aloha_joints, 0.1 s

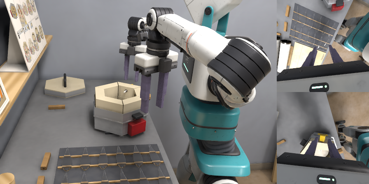R joints 119 67 -105 126 -73 90 -12, 353 -260 1042, 2 6 -100, -94 34 0, 43. L joints 145 58 -109 130 -50 94 19, 279 220 1137, 0 0 -100, -77 -64 0, 53. Torso joints 390. Base. Camera 342 937 1493, -2 -92 -40, -100 -1 7
[2.533, 1.010, -1.901, 2.272, -0.873, 1.648, 0.333, 0.41, 2.077, 1.176, -1.826, 2.203, -1.276, 1.567, -0.211, 0.33, 0.390, 0.000, 0.000, 0.000]

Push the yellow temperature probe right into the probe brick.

[2.533, 1.010, -1.901, 2.272, -0.873, 1.648, 0.333, 0.41, 2.026, 1.180, -1.847, 2.218, -1.332, 1.523, -0.225, 0.33, 0.390, 0.000, 0.000, 0.000]
